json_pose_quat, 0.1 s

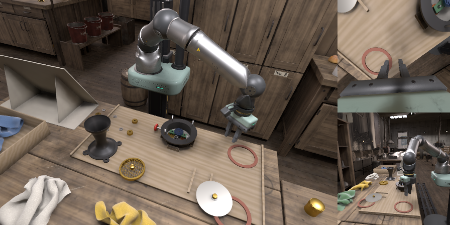R 401 525 72, 4 -4 -100, -56 -83 1, 27. Camera 1011 461 610, -74 -24 -62, -36 93 6
{"arm": {"position": [0.401, 0.525, 0.072], "rotation": [0.013, 0.955, -0.295, 0.024], "gripper": 0.027}}

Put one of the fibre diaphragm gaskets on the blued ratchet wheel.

{"arm": {"position": [0.398, 0.542, 0.055], "rotation": [0.000, 0.958, -0.287, 0.002]}}
